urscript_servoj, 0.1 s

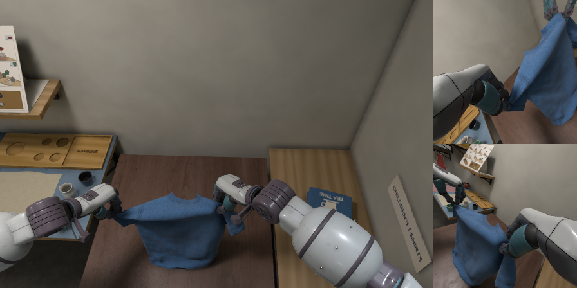R joints 84 90 -50 132 88 -46 28, 576 -295 332, 6 30 -95, 92 35 17, 0, tips 22 48 154, 31 65 156, 5 58 153. L joints 90 48 -58 133 49 -75 44, 622 38 285, 16 -11 -98, -82 54 -19, 0, tips 20 -47 153, 31 -63 155, 6 -62 154. Torso joints 422. Base. Camera 55 -253 1218, 66 -5 -75, -10 -100 -2
servoj([1.4681, 1.5651, -0.8770, 2.2996, 1.5312, -0.7967, 0.4816]) # right
rq_move(255) # right
set_thumb([0.022, 0.048, 0.154]) # right
set_index([0.031, 0.065, 0.156]) # right
set_middle([0.005, 0.058, 0.153]) # right
servoj([1.5683, 0.8295, -1.0100, 2.3200, 0.8635, -1.3013, 0.7619]) # left
rq_move(255) # left
set_thumb([0.020, -0.047, 0.153]) # left
set_index([0.031, -0.063, 0.155]) # left
set_middle([0.006, -0.062, 0.154]) # left
set_torso([0.422])
set_base([0.000, 0.000, 0.0000])

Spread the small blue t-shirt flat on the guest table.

servoj([1.4566, 1.4981, -0.8843, 2.2416, 1.4819, -0.8350, 0.4934]) # right
set_thumb([0.025, 0.084, 0.138]) # right
set_index([0.028, 0.039, 0.144]) # right
set_middle([0.007, 0.050, 0.148]) # right
servoj([1.5836, 0.8041, -1.0457, 2.2498, 0.8699, -1.2941, 0.7352]) # left
set_thumb([0.025, -0.082, 0.139]) # left
set_index([0.028, -0.039, 0.144]) # left
set_middle([0.007, -0.052, 0.149]) # left
set_torso([0.421])
